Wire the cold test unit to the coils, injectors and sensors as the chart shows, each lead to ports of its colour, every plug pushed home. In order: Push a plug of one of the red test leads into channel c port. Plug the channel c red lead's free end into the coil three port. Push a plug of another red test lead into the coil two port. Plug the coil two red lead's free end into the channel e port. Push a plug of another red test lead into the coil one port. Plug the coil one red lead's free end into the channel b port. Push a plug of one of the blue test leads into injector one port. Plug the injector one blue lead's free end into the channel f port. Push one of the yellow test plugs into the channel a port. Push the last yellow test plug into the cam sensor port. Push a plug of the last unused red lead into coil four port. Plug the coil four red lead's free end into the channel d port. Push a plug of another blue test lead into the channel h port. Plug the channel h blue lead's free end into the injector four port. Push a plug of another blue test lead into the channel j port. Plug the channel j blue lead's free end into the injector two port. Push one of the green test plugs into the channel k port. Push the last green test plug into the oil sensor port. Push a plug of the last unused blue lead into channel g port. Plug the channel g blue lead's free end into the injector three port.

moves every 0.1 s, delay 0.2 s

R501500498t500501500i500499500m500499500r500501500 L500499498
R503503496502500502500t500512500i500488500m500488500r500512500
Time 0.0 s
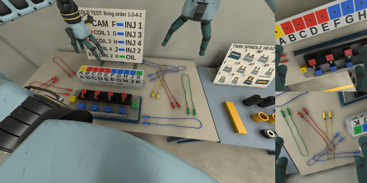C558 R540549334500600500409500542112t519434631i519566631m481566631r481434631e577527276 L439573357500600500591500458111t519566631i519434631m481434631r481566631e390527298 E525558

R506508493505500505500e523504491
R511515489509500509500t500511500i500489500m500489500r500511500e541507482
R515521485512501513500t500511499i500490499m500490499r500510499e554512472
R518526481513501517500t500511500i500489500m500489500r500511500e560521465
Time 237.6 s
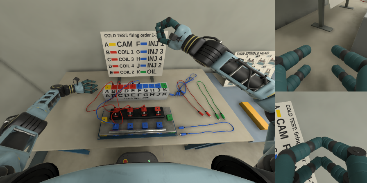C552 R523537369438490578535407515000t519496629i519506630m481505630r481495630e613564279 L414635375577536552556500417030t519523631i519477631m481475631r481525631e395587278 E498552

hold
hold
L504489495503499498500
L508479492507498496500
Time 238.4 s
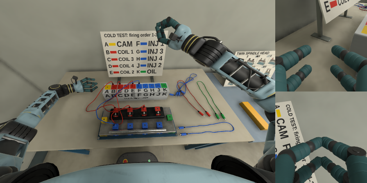C552 R523537369438490578535407516000t519496629i519506630m481505630r481495630e613564278 L418625372577526558559505420030t519523631i519477631m481476631r481524631e388588267 E498552

L521441479519493490500e502523458
L521441479519492490500e507523462
L521441479520492490500
L521441479520492490500
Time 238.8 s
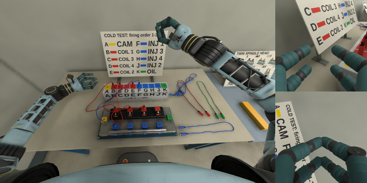C552 R523537369438490578535407515000t519496629i519506630m481505630r481495630e613564279 L425605366573506568567514427030t519523631i519477631m481476631r481524631e386594252 E498552

L522442479519491490500
L522442479519491490500e526528479
L523442479519490490500
L523442479519490490500
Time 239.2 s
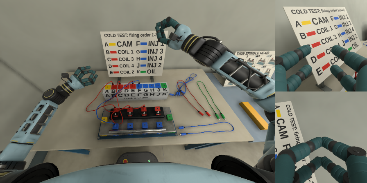C552 R523537370438490578535407515000t519496629i519506630m481505630r481495630e613564279 L433585359566483574575521438030t519523631i519477631m481476631r481524631e391601243 E498552

L523442480519489491500
L523442480519489491500
L524442480518488490500
L524442481518488490500
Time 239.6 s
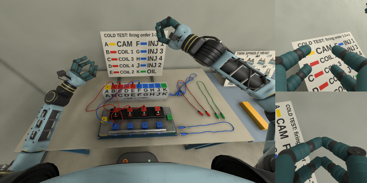C552 R523537370438490578535407515000t519496629i519506630m481505630r481495630e613564279 L441563352552459575585525454030t519523631i519477631m481476631r481524632e400609239 E498552

L525441481517488490500
L525442481517488490500
L524443481517488491500
L523446482516488491500
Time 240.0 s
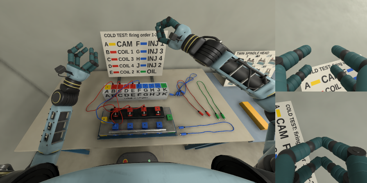C552 R523537370438490578535407516000t519496629i519506630m481505630r481495630e613564279 L448546347538442572593523470030t519523631i519477631m481477631r481524632e412616242 E498552

L520453484513489492500
L516463487510492494500
L509477491506495496500
L504488495
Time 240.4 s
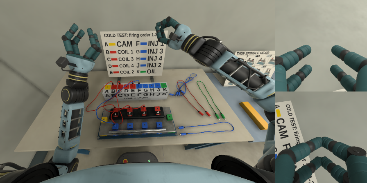C552 R523537370438490578535407516000t519496629i519506630m481505630r481495630e613564279 L455529342523428566597517485030t519523631i519477631m481476631r481524632e426619249 E498552

hold
L499498498501500500500
hold
hold
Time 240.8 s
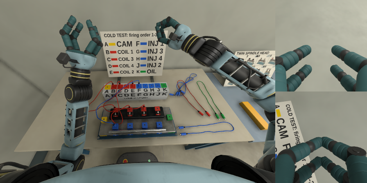C552 R523537370438490578535407516000t519496629i519506630m481505630r481495630e613564279 L456526341520426564598516488030t519523631i519477631m481476631r481524632e429619251 E498552

hold
B499501500
L499500499 B498505500
B496511500
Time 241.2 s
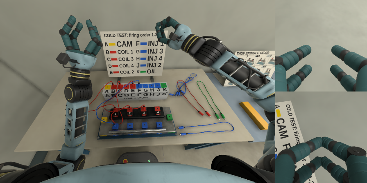C552 R523537370438490578535407516000t519496629i519506630m481505630r481495630e613564279 L456526341520426564598516488030t519523631i519477631m481476631r481524631e429619251 E498552

B493517500
B490523500
B488528500
B486533500
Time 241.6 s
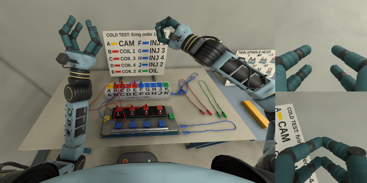C552 R523537369438490578535408516000t519496629i519506630m481505630r481495630e612564278 L455527341520426564598516488030t519523631i519477631m481476631r481524632e429619250 E498552

B484538500
B482543500
B480548500
B479552500
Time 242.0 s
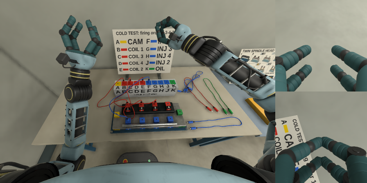C552 R523537369438490578535408516000t519496629i519506630m481505630r481495630e612564279 L456527341520426564598516488030t519523631i519477631m481476631r481524632e429619250 E498552

B477555500
B475558500
B474561500
B474563500
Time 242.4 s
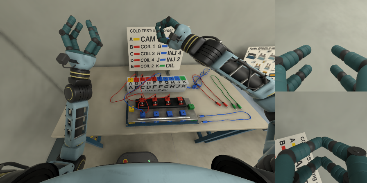C552 R523537369438490578535408516000t519496629i519506630m481505630r481495630e616564280 L456527341520426564598516488030t519523631i519477631m481477631r481524632e432619252 E498552

B473565500
B472567500
B472568500
B472568500
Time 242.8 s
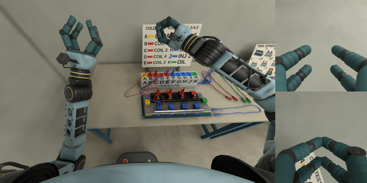C552 R523537370438490578535408516000t519496629i519506630m481505630r481495630e613564279 L456527341520426564598516488030t519523631i519477631m481476631r481524632e429619251 E498552

B471567500
B471567500
B472566500
B474564500
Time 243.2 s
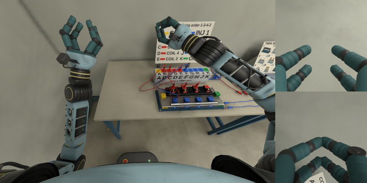C552 R523537370438490578535407515000t519496629i519506630m481505630r481495630e616564280 L456527341520426564598516488030t519523631i519477631m481476631r481524632e433619253 E498552

B475562500
B475559500
B476556500
B478553500
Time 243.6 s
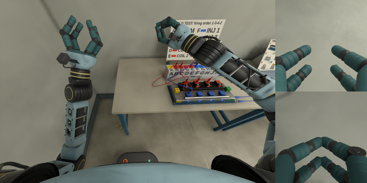C552 R523537370438490578534407516000t519496629i519506630m481505630r481495630e613564279 L456527341520426564598516488030t519523631i519477631m481476631r481524631e430619251 E498552

B480549500
B481544500
B483540500
B485535500
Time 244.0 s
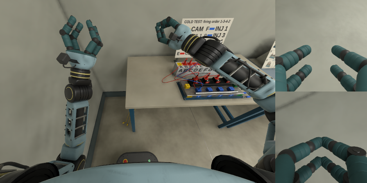C552 R523537370438490578534407515000t519496629i519506630m481505630r481495630e614564279 L456527341520426564598516488030t519523631i519477631m481476631r481524632e430619251 E498552

B488529500
B490524500
B492519500
B495513500
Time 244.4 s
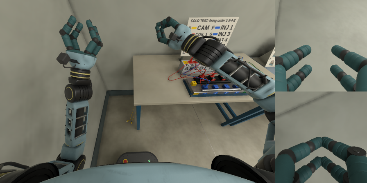C552 R523537370438490578534407515000t519496629i519506630m481505630r481495630e614564279 L456527341520426564598516488030t519523631i519477631m481476631r481524632e430619251 E498552

B497507500
hold
hold
hold
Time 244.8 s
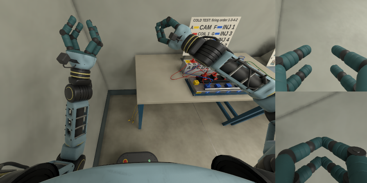C552 R523537370438490578534407516000t519496629i519506630m481505630r481495630e613564279 L456527341520426564598516488030t519523631i519477631m481476631r481524632e430619251 E498552

hold
hold
R498489494501499502500 L499503500499500500500
R499479489502498505500 L500508502498500500500
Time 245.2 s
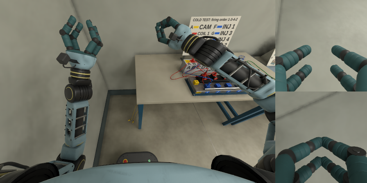C552 R523537370438490578535407516000t519496629i519506630m481505630r481495630e613564279 L456527341520426564598516488030t519523631i519477631m481476631r481524632e429619251 E498552

R501467483504496508500 L501516504496501501500
R502458477505495510500 L501523507493501501500
R504450471506494512500 L502532510490501501500
R505445467507494513500 L502540514488501501500
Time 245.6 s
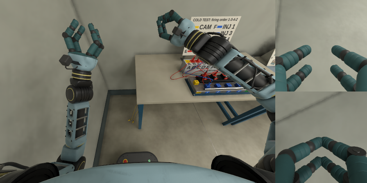C552 R523528365436483575541410514000t519496629i519506630m481505630r481495630e614563278 L456531342521429567598516486030t519523631i519477631m481476631r481524632e429619248 E498552

R508444463508494513500 L503548517486501501500
R511444461509493513500 L504554519485501501500
R514446458509493513500 L504558520483501501500
R516448456510493513500 L505559521483501501500
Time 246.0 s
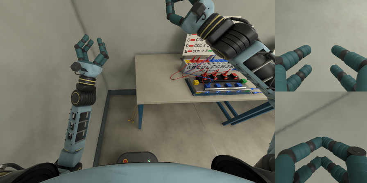C552 R526509354435467568553416510000t519496629i519506630m481505630r481495630e616562275 L458546348523440576597515483030t519523631i519477631m481476631r481524632e428620243 E498552

R517451454510494512500 L504559521483501502500
R518454453510494511500 L504560521482501502500e480496500
R518459453510495510500 L504560521482501502500e479495504
R517464456510495508500 L504560522482501501500e479494508
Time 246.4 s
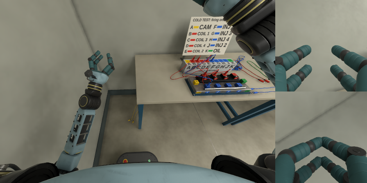C552 R532492339436452559564423506000t519496629i519506630m481505630r481495630e618562269 L459567356525456586597513479030t519523631i519477631m481476631r481524632e424619241 E498552

R515472462508496507500 L505560522482500501500
R512479469507497505500 L504560522482500501500
R507487480505498504500 L504560522482500501500
L504560522482500501500
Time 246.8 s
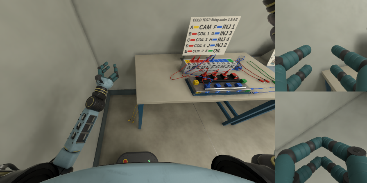C552 R537481325437441551569428502000t519496629i519506630m481505630r481495630e620563265 L461588364526475593597510476030t519523631i519477631m481476631r481524632e418618244 E498552

L504560523482500501500
L504560523482500501500
L504560523482499501500e497494526
L504559522483499501500
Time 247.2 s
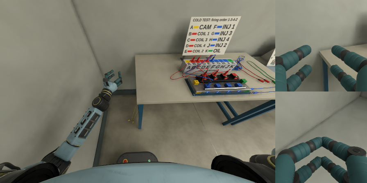C552 R538480323438439549571429501000t519496629i519506630m481505630r481495630e620564265 L463609373526494596597506474030t519523631i519477631m481477631r481524632e415616251 E498552

L505556520484499501500
L505551519485499501500
L504543516487500501500
L503535513489500501500
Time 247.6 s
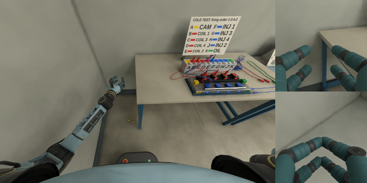C552 R538480323438439549571430501000t519496629i519506630m481505630r481495630e620564265 L465628380524512596597502475030t519523631i519477631m481476631r481524632e417614259 E498552

L502525509492500501500
L501517505494500500500
hold
L500504500498500500500
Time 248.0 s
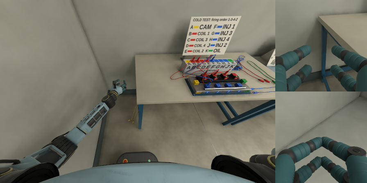C552 R538480323438439549571430501000t519496629i519506630m481505630r481495630e620564265 L466639384524522595597500475030t519523631i519477631m481476631r481524631e418612264 E498552

hold
hold
hold
hold
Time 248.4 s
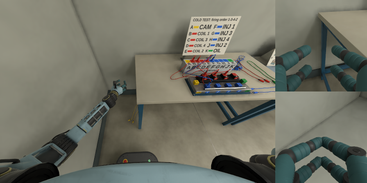C552 R538480323438439549571430501000t519496629i519506630m481505630r481495630e620564265 L466640384524524594597500475030t519523631i519477631m481476631r481524632e418612265 E498552

hold
R498500499 L499499499
R497500499
hold
L499500500
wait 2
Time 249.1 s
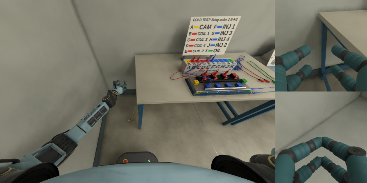C552 R538480323438439549571430501000t519496629i519506630m481505630r481495630e620565265 L465640384524524594597500475030t519523631i519477631m481476631r481524632e418612265 E498552

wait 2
R499501498 L499501499
R499505498e501502498 L499505499e502506500
R499509498e501507498 L499509499e501510500
R499513498e501512499 L499513499e500515500
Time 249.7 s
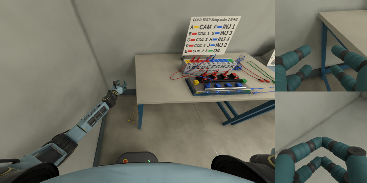C552 R538480323438439549571430501000t519496629i519506630m481505630r481495630e620564265 L465640385524524594597500475030t519523631i519477631m481476631r481524632e419612265 E498552

R499517498e500517500 L499516499e500518501
R499521499e500522500 L500521499e500522501
R499525499e500526500 L500525499e501525501
R500529499e500529500 L500529499e503527500
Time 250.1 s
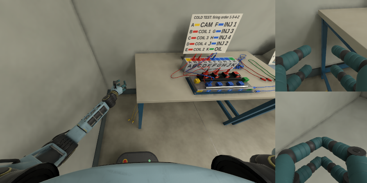C552 R538480323438439549571430501000t519496629i519506630m481505630r481495630e620564265 L465640385524524594597500475030t519523631i519477631m481476631r481524632e419612265 E498552

R500532498e499533499 L499532499e505529499
R499531498e499532499 L499531499e504529499
R499530498e499530500 L499529499e503528500
R499527498e500527500 L500526499e501527501
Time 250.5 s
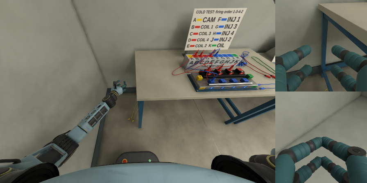C552 R538481323438439549571430501000t519496629i519506630m481505630r481495630e620565264 L465642385524524594597500475030t519523631i519477631m481476631r481524632e420613265 E498552

R499526498e500527500 L500526499e500527501
R499526498e500526501 L500526499e500527501
R499527499e500527501 L499526499e500527501
R499527499e500528500 L499527499e501527501
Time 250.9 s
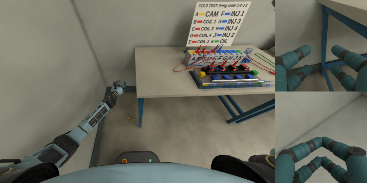C552 R538481323438439549571430501000t519496629i519506630m481505630r481495630e620565264 L465642385524524594597500475030t519523631i519477631m481476631r481524632e420613265 E498552

R499526499e500527501 L499526499e500526501
R499526498e500527500 L500527499e501526501
R499526498e500526500 L500526499e501526501
R499526498e500526500 L500525499e501526501
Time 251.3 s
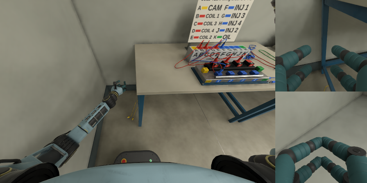C552 R538482323438439549571430501000t519496629i519506630m481505630r481495630e620564264 L465642384524524594597500475030t519523631i519477631m481477631r481524632e420612265 E498552

R499525498e500526501 L499524499e500526501
R499525499e500525501 L499524499e500526501
R499525499e500525501 L499525499e500526501
R499525499e500525500 L500525499e500526501
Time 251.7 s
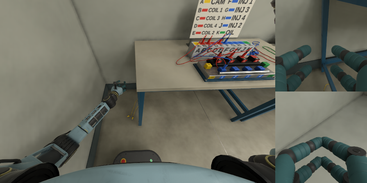C552 R538482323438439549571430501000t519496629i519506630m481505630r481495630e620566264 L465642384524524594597500475030t519523631i519477631m481476631r481524632e420613265 E498552

R500526498e500527500 L500527499e501526501
R500526498e500527500 L500526500e501526501
R499526498e500527500 L499526500e501526501
R499525499e500526501 L499525500e500526501
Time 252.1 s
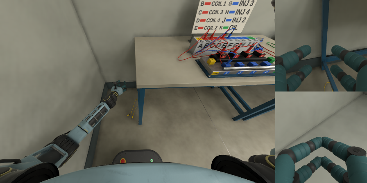C552 R538482323438439549571430501000t519496629i519506630m481505630r481495630e620566264 L465642384524524594597500475030t519523631i519477631m481476631r481524632e420613265 E498552

R499525499e500526501 L499525499e499526501
R499526499e500527500 L500526499e500527500
R499526498e500527500 L500525499e500527501
R499527498e500528500 L500526499e501527500
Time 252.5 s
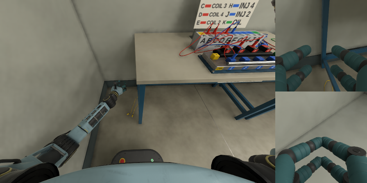C552 R538481323438439549571430501000t519496629i519506630m481505630r481495630e620564264 L465642385524524594597500475030t519523631i519477631m481476631r481524631e420611265 E498552

R499526499e500526500 L499525499e500526501
R499526499e500527500 L499526499e501526501
R500526499e500527500 L500526499e501526501
R500526499e500527500 L500526500e501526501
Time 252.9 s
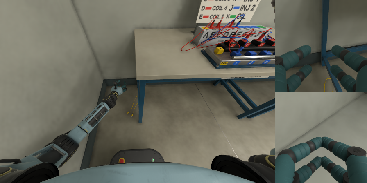C552 R538482323438439549571430501000t519496629i519506630m481505630r481495630e620565264 L465642385524524594597500475030t519523631i519477631m481477631r481524632e420613265 E498552

R499525499e500526501 L500525500e500526501
R499524499e500525501 L499525500e500526501
R499525498e500526501 L499525499e500526500
R499526498e500526500 L500525499e500526500
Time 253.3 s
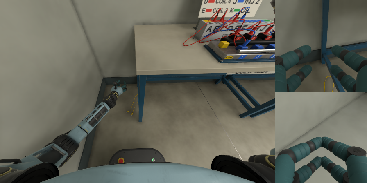C552 R538481323438439549571430501000t519496629i519506630m481505630r481495630e620564265 L465642385524524594597500475030t519523631i519477631m481476631r481524632e420612265 E498552

R499526498e500527500 L500526499e500526500
R500526499e500526500 L500526499e500526501
R500525499e500526500 L499525500e500526501
R500525499e500526501 L499525500e500526501
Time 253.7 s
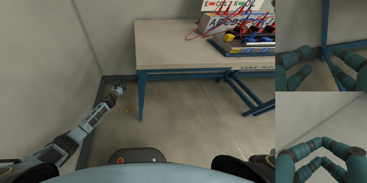C552 R538481323438439549571430501000t519496629i519506630m481505630r481495630e620565265 L465642385524524594597500475030t519523631i519477631m481477631r481524632e420613265 E498552

R499523499e500524501 L500523500e498526501
R499521499e500522502 L500520499e496525502
R499517499e500518502 L500516499e496521501
R499513499e500513501 L499512499e498515501
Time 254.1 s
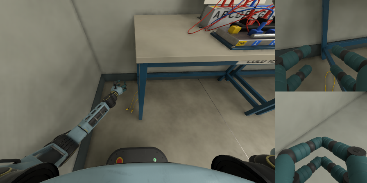C552 R538481323438439549571430501000t519496629i519506630m481505630r481495630e620565265 L465641385524524594597500475030t519523631i519477631m481476631r481524632e419612265 E498552

R500508498e500509500 L499508499e500509501
Re500505500 Le501504501
L500502500
R499500499
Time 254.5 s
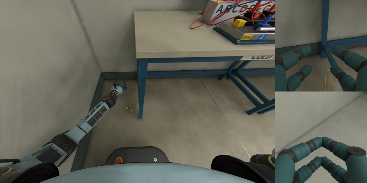C552 R538480323438439549571430501000t519496629i519506630m481505630r481495630e620564265 L465640384524524594597500475030t519523631i519477631m481476631r481524631e418612265 E498552

hold
hold
hold
R499501499 L500501499
R499504499e500504500 L500504499e500504500
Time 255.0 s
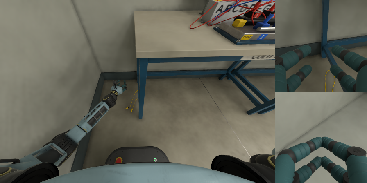C552 R538480323438439549571430501000t519496629i519506630m481505630r481495630e620564265 L465640385524524594597500475030t519523631i519477631m481476631r481524632e419612266 E498552

R499508499e500508500 L499508499e500509500
R499513499e500513500 L499513499e499514501
R500518499e500519500 L499518500e499519501
R500523499e500524500 L500522500e500523501
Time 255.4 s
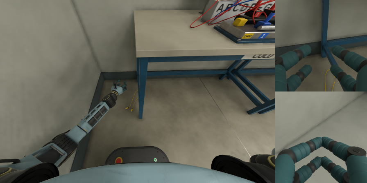C552 R538480323438439549571430501000t519496629i519506630m481505630r481495630e620564265 L465640385524524594597500475030t519523631i519477631m481476631r481524632e419612266 E498552

R500527499e500528500 L500527500e502527500
R499531499e499532499 L500531499e504529499
R499532498e499533499 L500533499e505529499
R499530499e499531499 L500530499e503528499
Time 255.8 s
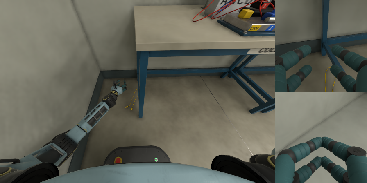C552 R538480323438439549571430501000t519496629i519506630m481505630r481495630e620564265 L465641385524524594597500475030t519523631i519477631m481476631r481524632e419612265 E498552

R499527499e500528500 L500527499e502527500
R499526499e500527500 L500526500e501526500
R499525499e500525500 L500524500e500526501
R500526499e500526500 L500525500e500526501
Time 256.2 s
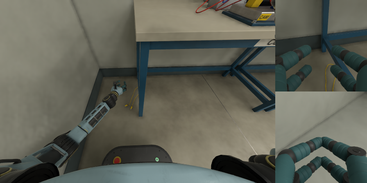C552 R538482323438439549571430501000t519496629i519506630m481505630r481495630e620566265 L465642385524524594597500475030t519523631i519477631m481476631r481524631e420613265 E498552

R500527499e500527499 L499526499e500527500
R500526499e500527500 L499526499e500527500
R499527498e500527500 L500527499e501527500
R499526498e500527500 L500526500e501527501
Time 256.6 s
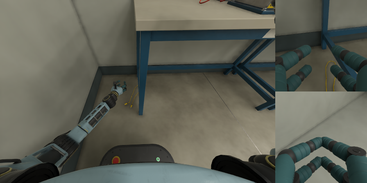C552 R538482323438439549571430501000t519496629i519506630m481505630r481495630e620566265 L465642385524524594597500475030t519523631i519477631m481476631r481524632e420613265 E498552

R499526499e500526501 L500525500e500526501
R499524499e500525501 L500524500e499526501
R499526499e500527501 L500526500e500526500
R500526499e500527500 L500526500e500527500
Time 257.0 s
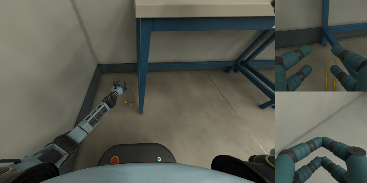C552 R538481323438439549571430501000t519496629i519506630m481505630r481495630e620565265 L465642385524524594597500475030t519523631i519477631m481476631r481524632e420613265 E498552

R500527499e500528500 L500527500e501527500
R500526499e500526500 L500526499e500527500
R499526499e500527500 L500526499e500527500
R499527499e500527500 L499527499e500527500
